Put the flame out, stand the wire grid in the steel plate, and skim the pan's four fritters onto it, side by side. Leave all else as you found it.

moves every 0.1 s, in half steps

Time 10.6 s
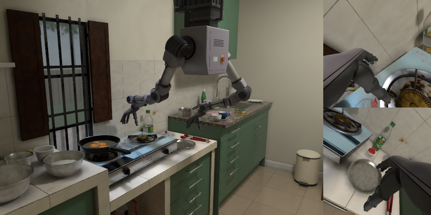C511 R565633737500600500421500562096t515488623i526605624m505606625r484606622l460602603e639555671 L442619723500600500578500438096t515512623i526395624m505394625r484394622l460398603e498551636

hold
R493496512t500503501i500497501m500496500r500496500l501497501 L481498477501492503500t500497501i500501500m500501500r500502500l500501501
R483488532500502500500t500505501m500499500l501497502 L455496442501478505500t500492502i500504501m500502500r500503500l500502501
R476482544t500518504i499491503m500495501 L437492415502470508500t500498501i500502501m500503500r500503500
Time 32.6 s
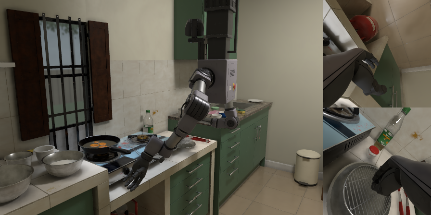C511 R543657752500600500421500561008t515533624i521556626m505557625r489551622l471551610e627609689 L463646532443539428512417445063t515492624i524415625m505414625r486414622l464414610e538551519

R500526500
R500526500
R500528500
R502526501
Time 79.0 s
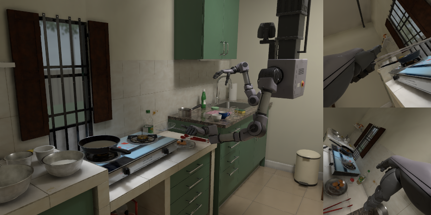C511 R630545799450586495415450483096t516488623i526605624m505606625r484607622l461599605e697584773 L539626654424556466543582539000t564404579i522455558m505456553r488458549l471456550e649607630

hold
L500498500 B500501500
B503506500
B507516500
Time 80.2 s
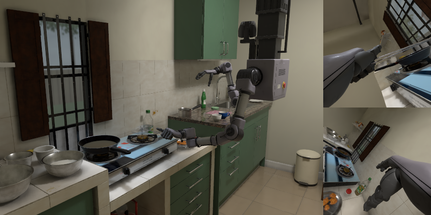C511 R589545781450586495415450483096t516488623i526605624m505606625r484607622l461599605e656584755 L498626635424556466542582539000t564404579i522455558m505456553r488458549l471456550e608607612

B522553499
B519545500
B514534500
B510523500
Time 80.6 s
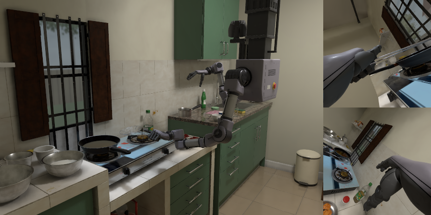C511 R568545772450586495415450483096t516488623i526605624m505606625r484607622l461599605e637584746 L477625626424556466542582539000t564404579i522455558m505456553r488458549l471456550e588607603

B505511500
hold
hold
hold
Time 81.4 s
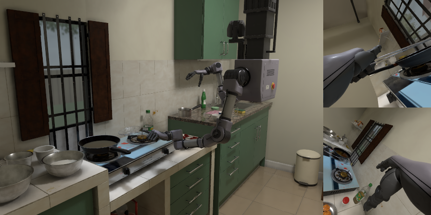C511 R567545771450586495415450483096t516488623i526605624m505606625r484607622l461599605e634584745 L476626626424556466543582539000t564404579i522455558m505456553r488458549l471456550e586607602

hold
hold
hold
hold
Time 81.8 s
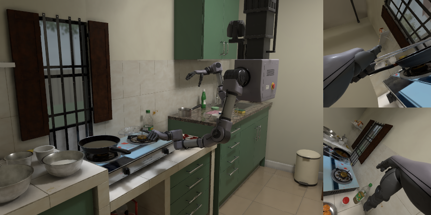C511 R567545771450586495415450483096t516488623i526605624m505606625r484607622l461599605e634584745 L476626626424556466543582539000t564404579i522455558m505456553r488458549l471456550e586607602

hold
hold
hold
hold
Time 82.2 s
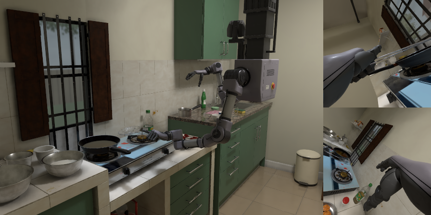C511 R567545771450586495415450483096t516488623i526605624m505606625r484607622l461599605e634584745 L476626626424556466543582539000t564404579i522455558m505456553r488458549l471456550e586607602

hold
L494538494504500505500
L490576489507500507500
L488590486509500508500
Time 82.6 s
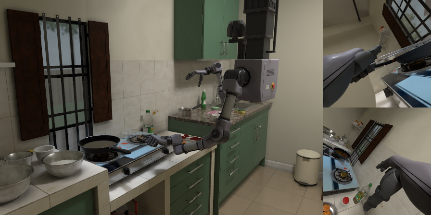C511 R567545771450586495415450483096t516488623i526605624m505606625r484607622l461599605e634584745 L474636624423554467540582541000t564404579i522455558m505456553r488458549l471456550e585607604

L487580487507502507500
L485570486507502507500
L488558486507500504500
L490542489508500502500
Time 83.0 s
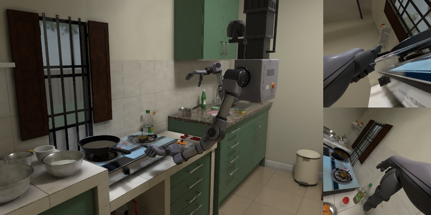C511 R567545771450586495415450483096t516488623i526605624m505606625r484607622l461599605e634584745 L471649621421552469537582544000t564404579i522455558m505456553r488458549l471456550e580607610

L493532493506500501500
L493524496505500503500
L497520498505500503500
hold
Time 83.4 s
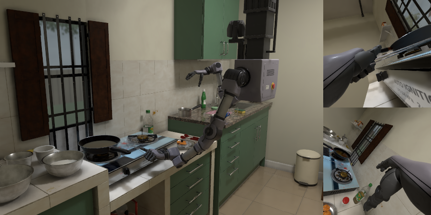C511 R567545771450586495415450483096t516488623i526605624m505606625r484607622l461599605e634584745 L470654621420552471536581546000t564404579i522455558m505456553r488458549l471456550e577606614

L500504500
hold
hold
hold
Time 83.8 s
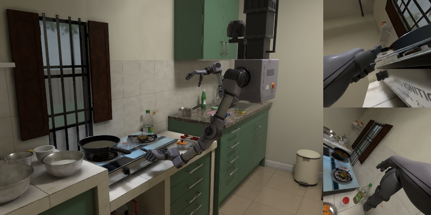C511 R567545771450586495415450483096t516488623i526605624m505606625r484607622l461599605e634584745 L470655621420552471536581547000t564404579i522455558m505456553r488458549l471456550e576606614

hold
hold
hold
L500500500500500500500m500498498
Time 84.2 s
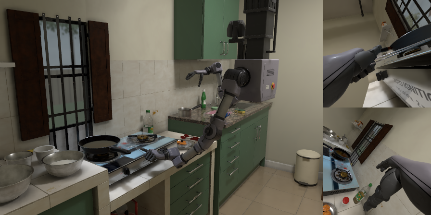C511 R567545771450586495415450483096t516488623i526605624m505606625r484607622l461599605e634584745 L470655621420552471536581546000t564404579i522455558m505456553r488458549l471456550e577606614

Li500499504m500500507r500500507l500501503
Li500494519m500495528r500497527l500498515
Li500486529m500484539r500488538l499492526
Li501484527m500484530r499485531l498490523
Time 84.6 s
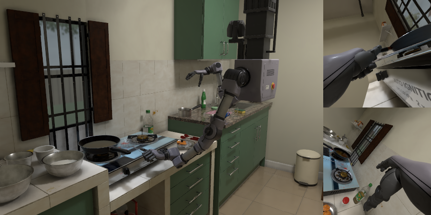C511 R567545771450586495415450483096t516488623i526605624m505606625r484607622l461599605e634584745 L470655621420552471536581546000t564404580i522451577m505452580r489456575l472455566e577606614

Li501486516m500486515l498491514
Li500494505m500493506r500493505l499496504
Li500499500m500497503r500497502
L501500498501500498500i500499502m500496504r500496504l500499502
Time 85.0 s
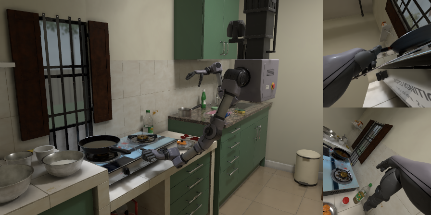C511 R567545771450586495415450483096t516488623i526605624m505606625r484607622l461599605e634584745 L470655621420552471536581547000t564404580i523438592m505438596r488442591l470447579e577606614

L508506498510496492500i500497504m500495505r500495505l499497504
L516514496521492485500i500498503m500497503r500497503l500498502
L521520496526490481500i501492506m500491507r499492506l499494505
L523518493525490482500i500496503m500496503r500496503l500498503
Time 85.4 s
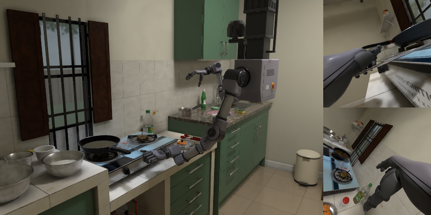C511 R567545771450586495415450483096t516488623i526605624m505606625r484607622l461599605e634584745 L474658620428564475541569559000t564404580i523433598m505430604r487435598l469442584e580607612

L528514482519494484500i501490506m500489506r499490507l499492506
L537510466514498488500i500497502m500496503r500496503l499497502
L544506454508502491500i501490505m500489505r499490505l498492504
L548504448506502494500m500492504r499492504l499494503
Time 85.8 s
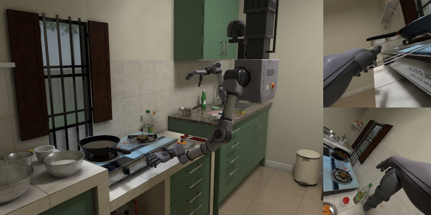C511 R567545771450586495415450483096t516488623i526605624m505606625r484607622l461599605e634584745 L482660613434572481546559566000t564404580i524424603m505420609r486426604l468435589e588608603

L554504439503502495500m500493503l499495503
L562506430
L567506421
L564504426
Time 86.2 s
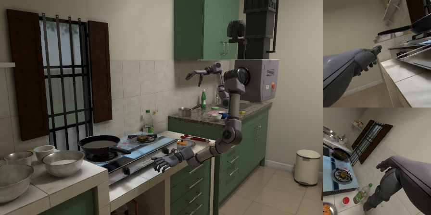C511 R567545771450586495415450483096t516488623i526605624m505606625r484607622l461599605e634584745 L493661600435574483548558566000t564404580i524420605m505416611r486422606l467432591e598604588

L541502452
hold
hold
hold
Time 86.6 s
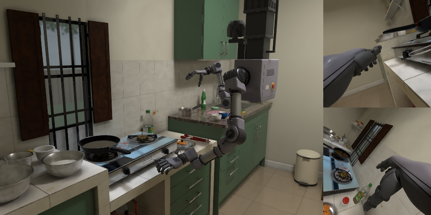C511 R567545771450586495415450483096t516488623i526605624m505606625r484607622l461599605e634584745 L498661594435574483548558566000t564404580i524420605m505416611r486422606l467432591e601602582

L501500498500500500500
hold
hold
hold
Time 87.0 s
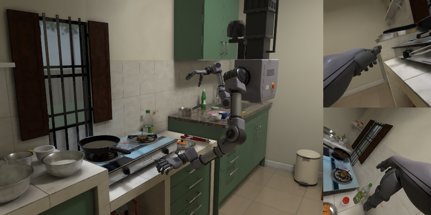C511 R567545771450586495415450483096t516488623i526605624m505606625r484607622l461599605e634584745 L498661594435574483548558566000t564404580i524420605m505416611r486422606l467432591e601601582

hold
hold
hold
hold
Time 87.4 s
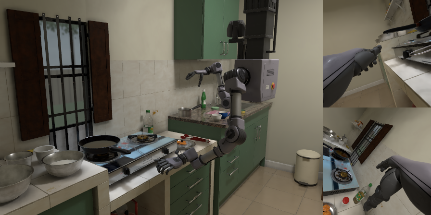C511 R567545771450586495415450483096t516488623i526605624m505606625r484607622l461599605e634584745 L498661594435574483548558566000t564404580i524420605m505416611r486422606l467432591e601601582

hold
hold
hold
hold
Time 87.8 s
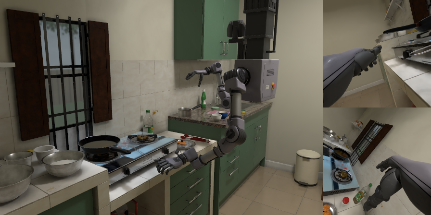C511 R567545771450586495415450483096t516488623i526605624m505606625r484607622l461599605e634584745 L498661594435574483548558566000t564404580i524420605m505416611r486422606l467432591e601601582

hold
hold
hold
hold
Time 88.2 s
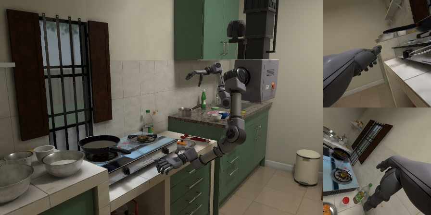C511 R567545771450586495415450483096t516488623i526605624m505606625r484607622l461599605e634584745 L498661594435574483548558566000t564404580i524420605m505416611r486422606l467432591e601601582

done
